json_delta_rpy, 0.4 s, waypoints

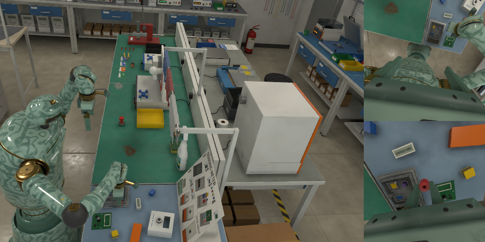R 478 -213 881, 1 0 -100, -2 -100 0, 26. L 345 -48 1254, 0 0 -100, 0 -100 0, 110. Base. Camera 554 -1221 2107, 15 80 -58, 99 -12 9

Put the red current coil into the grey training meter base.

{"right": {"position": {"x": -53.0, "y": 63.2, "z": -4.2}, "rotation": {"roll": 0.2, "pitch": 0.1, "yaw": 0.1}, "grip": 0.18}, "left": {"position": {"x": -0.1, "y": 0.2, "z": 0.1}}, "base": {"forward": 0.0, "left": -0.1, "turn_left": 0.0}}
